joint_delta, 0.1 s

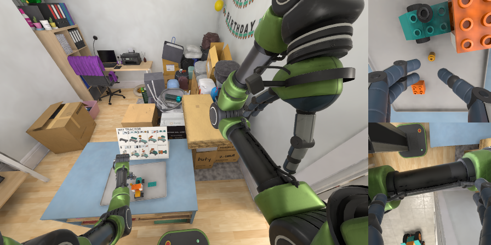R joints -5 79 127 -3 115 2, 276 -199 1592, 0 0 -100, 100 0 0, 126, tips 0 -75 146, 12 74 147, -12 74 147. L joints 15 14 70 -20 -112 -29, 485 370 865, 12 5 -99, -97 22 -10, 26, tips 0 21 145, 12 -22 146, -12 -22 147. Torso joints 785. Base. Camera 116 -6 1794, 71 -6 -70, -8 -100 0

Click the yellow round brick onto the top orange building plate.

R500500500500499500500 L508564367513504508494t500499501i500502500m500503500 B500500500
